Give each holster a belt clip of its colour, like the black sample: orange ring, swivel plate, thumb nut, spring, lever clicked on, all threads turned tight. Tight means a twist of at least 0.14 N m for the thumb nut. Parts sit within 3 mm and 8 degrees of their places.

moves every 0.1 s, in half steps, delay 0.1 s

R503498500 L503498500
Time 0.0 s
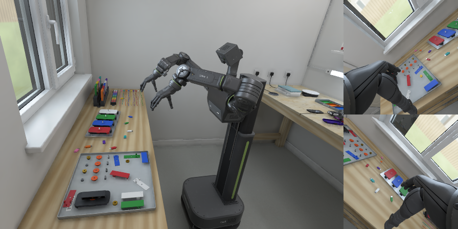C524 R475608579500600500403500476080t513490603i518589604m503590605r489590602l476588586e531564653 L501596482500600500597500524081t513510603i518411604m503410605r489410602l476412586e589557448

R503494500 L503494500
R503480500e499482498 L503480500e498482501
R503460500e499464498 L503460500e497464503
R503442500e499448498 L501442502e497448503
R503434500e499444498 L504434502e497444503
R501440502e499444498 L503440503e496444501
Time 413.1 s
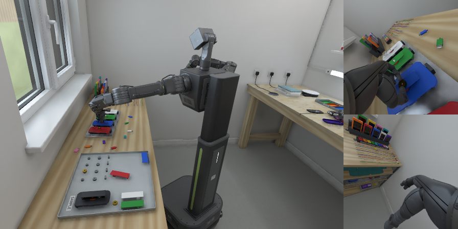C524 R541610687500600500434500576080t513489603i520590604m505589605r492534555l482533550e632575669 L395670571500600500513500401008t512475590i517447592m506463560r492465554l482467549e446594505

Lt497492498
Lt498492498i501508497
hold
Lt499496499i500504498
Lt497500499i502500499
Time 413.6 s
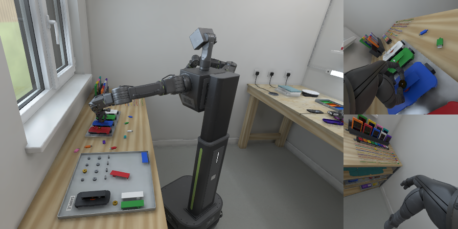C524 R541610687500600500434500576080t513489603i520590604m505589605r492534555l482533550e631575669 L395670571500600500513500401004t507472590i524450592m506463560r492465554l482467549e446594505

Lt495503500i503497500
Lt497503500i501496500
Lt503504500i497495500
Lt508503500i492496500
Lt510503500i490497500
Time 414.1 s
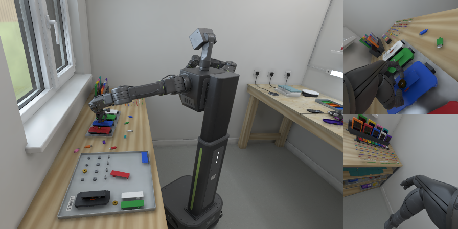C524 R540610687500600500434500576080t513489603i520590604m505589605r492534555l482533550e632575669 L395670571500600500513500401009t506476590i523445592m506463560r492465554l482467549e446594505

Lt499500500i501500500
Lt501501500i500499500m500500501r500500501
Lt503502501i497498500m500501503l500500501
Lr500501501
Lt503503500i497498500
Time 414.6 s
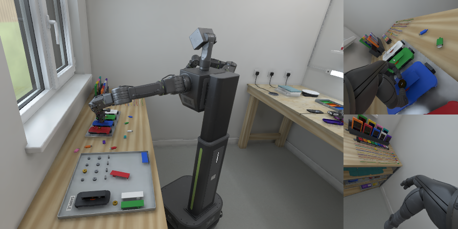C524 R540610687500600500434500576080t513489603i520590604m505589605r492534555l482533550e632575669 L395670571500600500513500401013t512478591i517442592m506463562r492465555l482467549e446594505

Li498498500l501500501
hold
Lt500501500
L502500499500486500500e499490498
L502500499500460500500
L502500499500434500500
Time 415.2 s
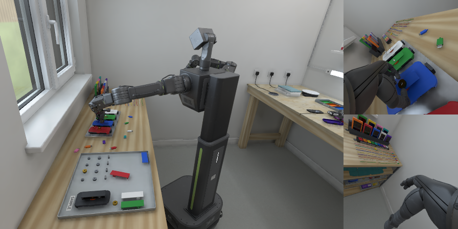C524 R540610687500600500434500576080t513489603i520590604m505589605r492534555l482533550e632575669 L395670571500600500515500401016t514481590i514440592m506464563r492466555l482467550e446594505

L503498500501422502500
L503496500503430503500t500495500i500505500
L503494503504454502500
Li501505500
Li501505500
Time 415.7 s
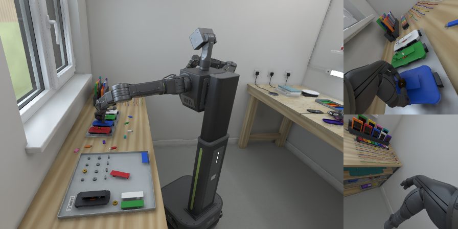C524 R541610687500600500434500576080t513489603i520590604m505589605r492534555l482533550e632575669 L395670571500600500556500417012t514478591i514444592m506464563r492466555l482467550e447589501

Li501505500
Li500505500
Lt501494497i501507496m500500499r500500499l500500499
Lt502484492i503515490m500500497r500500498l500500498
Lt503477487i505521484r500500497
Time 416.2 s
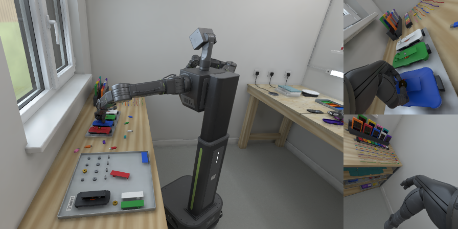C524 R540610687500600500434500576080t513489603i520590604m505589605r492534555l482533550e632575669 L395670571500600500558500419007t514476590i515448592m506464562r492466555l482467550e447589501

Lm500500497l501500498
Lt503476486i505523483m500500497r500500498l501500498
Lr500500498
Lm500500497r500500498l500500498
hold
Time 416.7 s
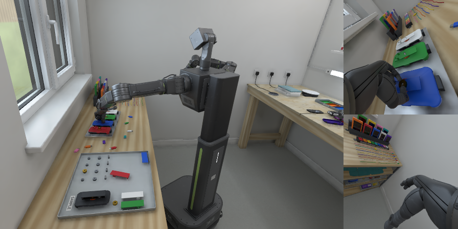C524 R541610687500600500434500576080t513489603i520590604m505589605r492534555l482533550e631575669 L395670571500600500558500419007t515475591i515448593m506464557r492466551l483467547e447589501

Lt503476485i505523482m500500497r500500498l500500498
hold
hold
L503502500500510500500m500499499r500499498l500499499
L503502500500520500500
L503502500498530501500
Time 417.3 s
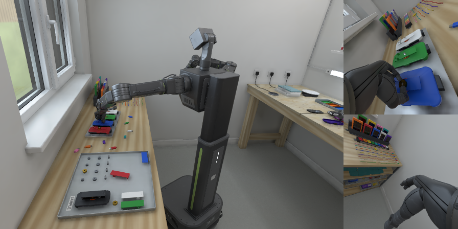C524 R541610687500600500434500576080t513489603i520590604m505589605r492534555l482533550e631575669 L395670571500600500557500418007t515475591i515448593m506463554r492466548l482466544e447589501

L502502499498534501500
L502502499500534500500m500499499r500499499l500499499
L502502499500536500500
L503502500500536500500
L503502500500536500500
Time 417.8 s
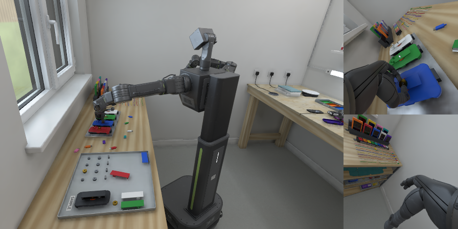C524 R541610687500600500434500576080t513489603i520590604m505589605r492534555l482533550e631575669 L395670571500600499536500407007t517475591i515448593m506462553r492465547l482465543e447591502

L503502500500536500500
L503502500502536499500
L503502500501538502500
L503502500501538502500
L503502497500536500500
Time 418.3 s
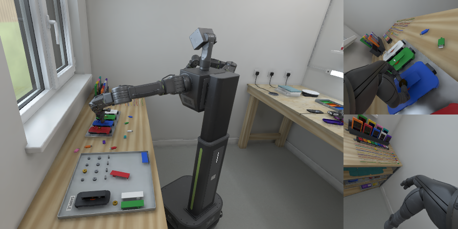C524 R540610687500600500434500576080t513489603i520590604m505589605r492534555l482533550e631575669 L394670571500600500512500401007t518475591i515448593m506462553r492465547l482465543e446593505

L503502497500536500500t499477486i506524481r499499500
L504502499500536500500e490512532
L504502499500536500500
L504502499500530500500
L503502497500524500500
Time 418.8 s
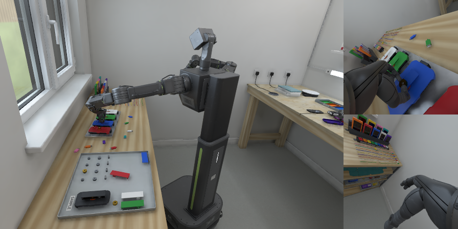C524 R540610687500600500434500576080t513489603i520590604m505589605r492534555l482533550e632575669 L395670571500600500488500401007t518475591i515448593m506462553r491464547l482465543e445596510

L503502497500518500500
L503502497500514500500
L503502497500512500500
L503502497500512500500
L503502497500514500500
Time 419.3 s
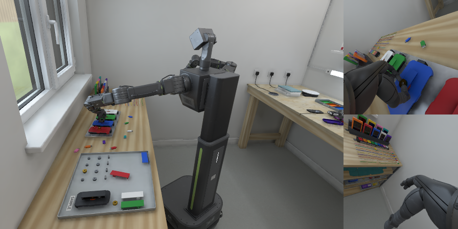C524 R541610687500600500434500576080t513489603i520590604m505589605r492534555l482533550e632575669 L395670571500600500477500403007t518475591i515448593m506462553r491464547l482465543e444597513

L503502497500514500500t498477486i506524480
L503502497500514500500
L503502497500514500500
L503502497500514500500
L502498499500496500500
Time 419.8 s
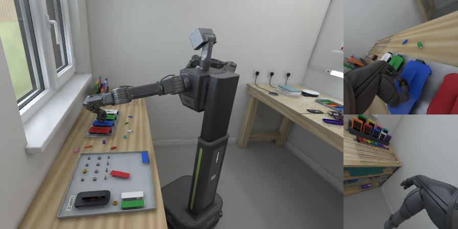C524 R541610687500600500434500576080t513489603i520590604m505589605r492534555l482533550e632576669 L395670572500600500469500405007t518475591i515448593m506462553r491464547l482465543e444598516

hold
hold
Lt498477486
hold
Lt498488494i503515492
Lt501500500i500501500
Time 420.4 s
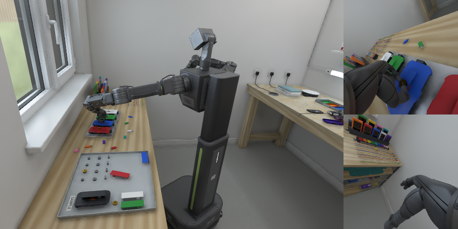C524 R541610687500600500434500576080t513489603i520590604m505589605r492534555l482533550e632576669 L395670572500600500472500404007t517475591i515448593m506462553r491464547l482465543e444598515

Lt500501500i500499500
Lt500502500i500498500
Lt500503500i500497500
Lt500503500i500497500
Lt498506500i499493499m500501504r500500502l500502502
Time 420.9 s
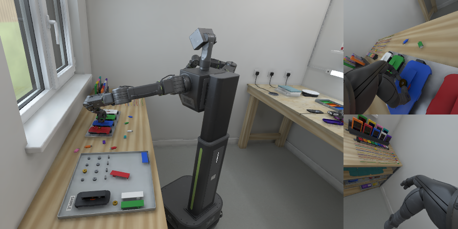C524 R540610687500600500434500576080t513489603i520590604m505589605r492534555l482533550e632576669 L394670571500600500471500404011t517477591i515445593m506462553r491464547l482465543e444598515

Lt497504500i499495499m500500505r500501503l500501502
Lm500500505r501503504l501501505
Lm500500505r500501505l500500503
Lt499500500i500501500l500500502
Lm500501503r500499503l500500501
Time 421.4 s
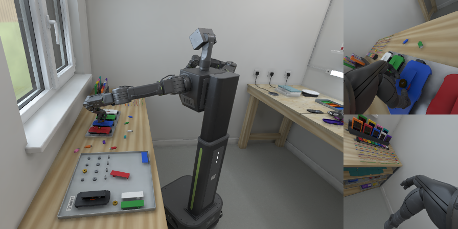C524 R540610687500600500434500576080t513489603i520590604m505589605r492534555l482533550e632576669 L394670571500600500471500404018t514481591i514440592m506462560r492466553l482466547e444598516

Lm500501502r500500502l500500501
Ll500500501
hold
Ll501500501
L502498499500496500500
L503500497500474500500
L505500496501450502500l500501501
L505500496501430502500
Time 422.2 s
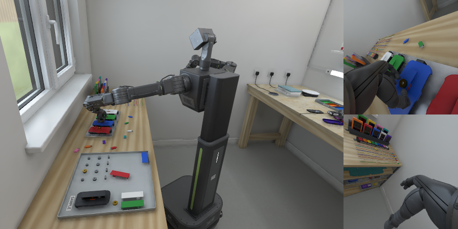C524 R540610687500600500434500576080t513489603i520590604m505589605r492534555l482533550e632576669 L394670571500600500474500403017t514481591i514441592m506463562r492466555l482466549e444598515

L505498496501422502500
L503498497500420500500
L502498499500420500500
L502498499501420502500e506468474
L503496500501424502500t500497500i500503500
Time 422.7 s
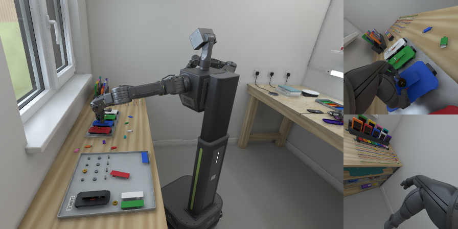C524 R541610687500600500435500576080t513489603i520590604m505589605r492534555l482533550e632575669 L395671571500600499526499404017t514481591i514441592m506463562r492466555l482467550e447593503

L504494502504444502500t501495500i501506500
hold
Li501506500
Lt500498500i501506500
Lt500498500i501506500
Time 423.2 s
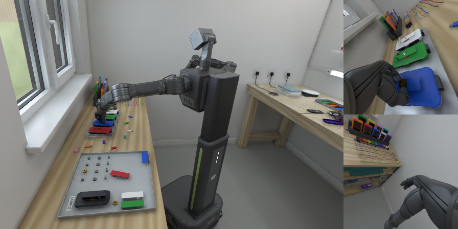C524 R541610687500600500434500576080t513489603i520590604m505589605r492534555l482533550e631576669 L395670571500600500558500419009t515477591i515447592m506463562r492466555l482467550e447589500

L502500499t500493496i501508495m500500499r500500499l501500499
Lt501484491i503515488m500500497r500500497l501500498
Lt503477486i505521482
Lt503478487i505521483m500500497l501500498
Lt503476486i505524483m500500497r500500498l501500498
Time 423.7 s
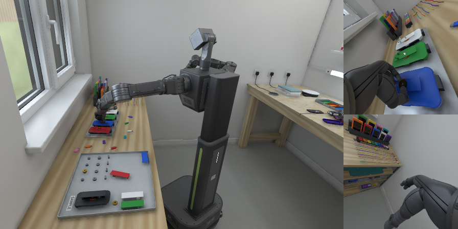C524 R540610687500600500434500576080t513489603i520590604m505589605r492534555l482533550e631576669 L395670571500600500559500419007t515476590i515448592m506463559r492466553l482467548e447589500

Lr500500498
Li505524482m500500497r500500498l500500498
hold
Lt503476485m500500498r500500498l500500498
L502502499500506500500
